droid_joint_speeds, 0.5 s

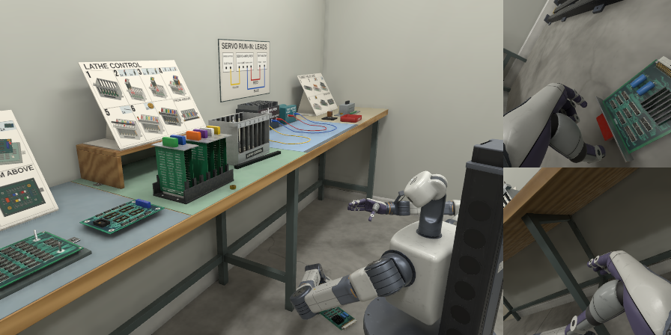R joints 126 88 -133 123 -164 -21 -43, 470 -204 502, 2 97 -23, 95 5 32, 96, tips 15 -12 123, 21 106 124, 4 106 125, -13 107 122, -28 104 102. L joints 50 16 -77 74 73 -46 -49, 527 -55 63, 16 -1 -99, 4 100 0, 49, tips 15 -3 124, 15 -90 126, 6 -43 75, -10 -40 66, -21 -39 60. Torso joints 36. Base. Camera -468 1159 1216, 76 -58 -29, -61 -79 -1

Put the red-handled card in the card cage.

[0.00, 0.00, 0.00, 0.00, 0.00, 0.00, 0.00, 0.00, 0.000, 0.000, 0.000, 0.000, 0.000, 0.000, 0.000, 0.000, 0.000, 0.000, 0.000, 0.000, 0.000, 0.000, 0.000, -0.05, -0.02, 0.00, -0.08, 0.02, 0.05, -0.09, 0.53, 0.000, -0.005, 0.000, 0.000, -0.001, 0.000, 0.000, 0.000, 0.000, 0.000, 0.000, 0.000, 0.000, 0.000, 0.000, 0.000, 0.000, 0.000, 0.000]
